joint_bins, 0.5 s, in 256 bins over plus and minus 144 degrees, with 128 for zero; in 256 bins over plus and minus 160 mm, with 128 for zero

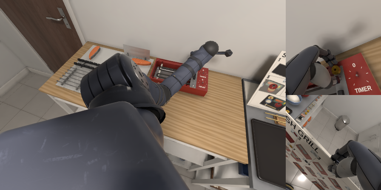R joints -4 124 7 125 93 -68 85, 416 -375 334, -16 14 -98, 73 -65 -21, 0, tips 14 39 125, 20 54 125, 4 50 127, -13 47 122, -27 50 109. L joints 28 19 17 79 -16 -84 41, 566 536 84, 1 -1 -100, -42 -91 0, 29, tips 15 -25 124, 24 -68 125, 7 -69 125, -10 -40 64, -22 -39 58. Torso joints 795. Base. Head 73 56. Camera 72 67 645, 17 53 -83, 95 -30 0

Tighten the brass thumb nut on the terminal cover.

128 128 128 128 128 128 128 0 128 128 128 128 128 128 128 128 128 128 128 128 128 128 128 143 124 130 105 107 115 165 54 127 125 129 128 131 128 128 133 128 128 128 129 129 128 129 128 128 128 128 128 128
